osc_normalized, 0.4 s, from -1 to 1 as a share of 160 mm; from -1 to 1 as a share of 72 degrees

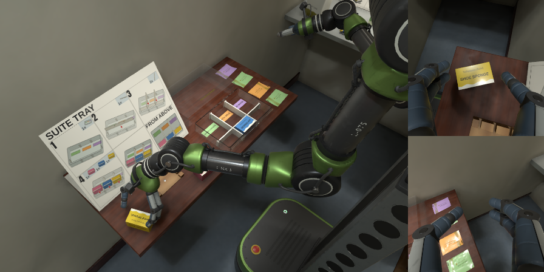R 508 -353 221, 72 -26 -64, -34 -94 0, 44, tips 0 -31 145, 12 30 147, -12 30 147. L 430 516 69, -15 55 -82, 98 17 -7, 87, tips 0 53 146, 12 -51 146, -12 -52 147. Base. Camera 56 664 895, 40 -47 -79, -74 -67 2

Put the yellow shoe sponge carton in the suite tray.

[0.000, 0.000, 0.000, 0.000, 0.000, 0.000, 0.31, 0.000, 0.000, 0.000, 0.000, 0.000, 0.000, 0.000, 0.000, 0.000, -0.006, 0.013, -0.107, 0.002, 0.007, 0.001, -0.39, 0.000, 0.000, 0.000, 0.000, 0.000, 0.000, 0.000, 0.000, 0.000, 0.000, 0.000, 0.000]
